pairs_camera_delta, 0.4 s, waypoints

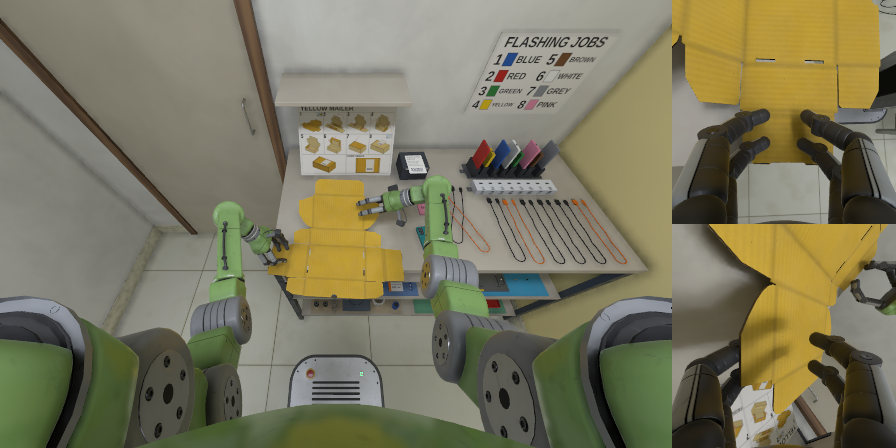R 113 -58 881, -74 17 65, -64 10 -76, 56, tips 18 -36 147, 18 36 147, -18 37 147, -18 -36 147. L -199 110 864, 43 52 74, -5 83 -56, 33, tips 18 25 147, 18 -24 146, -18 -24 146, -18 24 146. Base. Head 0 56. Camera 809, 0 -56 -83

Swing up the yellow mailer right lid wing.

R: position x=+1 y=+1 z=-1 grip=-1 thumb thumb_x=+0 thumb_y=+0 thumb_z=+0 index index_x=+0 index_y=+1 index_z=+0 middle middle_x=+0 middle_y=+0 middle_z=+0 ring ring_x=+0 ring_y=+0 ring_z=+0 | L: position x=-2 y=+8 z=+11 rotation rx=+0.1 ry=-0.5 rz=+0.3 grip=+3 thumb thumb_x=+0 thumb_y=+1 thumb_z=+0 index index_x=+0 index_y=-2 index_z=+0 middle middle_x=+0 middle_y=-3 middle_z=+1 ring ring_x=+0 ring_y=+2 ring_z=+1 | base forward=+0 left=+0 turn_left=+0.0
